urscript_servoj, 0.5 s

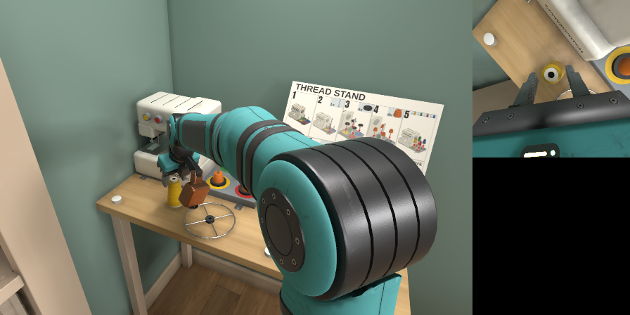R joints 43 8 104 8 45 160, 617 -491 96, 35 -19 -92, -47 -88 0, 51. Base. Camera 164 133 632, 32 -80 -51, -92 -39 4
servoj([0.7544, 0.1357, 1.8119, 0.1460, 0.7941, 2.7999])
rq_move(136)
set_base([0.000, 0.000, 0.0000])

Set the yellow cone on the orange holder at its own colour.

servoj([0.7551, 0.1415, 1.8287, 0.1499, 0.7719, 2.7934])
rq_move(187)
set_base([0.000, 0.000, -0.0002])
